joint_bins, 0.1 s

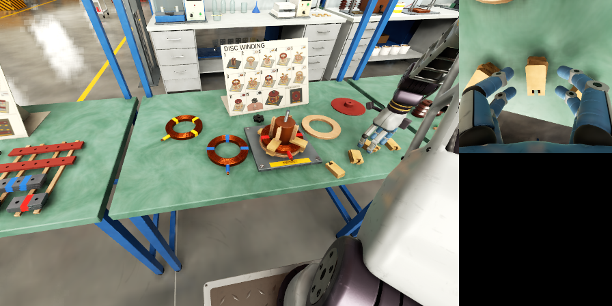R joints 46 44 89 0 47 22, 720 -452 882, 0 0 -100, 37 -93 0, 67, tips 18 -41 146, 18 42 146, -18 42 146, -18 -42 146. Torso joints 402. Base. Camera 294 176 1374, 68 -12 -72, -17 -99 0

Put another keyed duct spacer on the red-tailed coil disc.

128 128 128 128 128 128 97 128 131 128 128 125 128 128 125 128 128 131 128 128 128 128 128
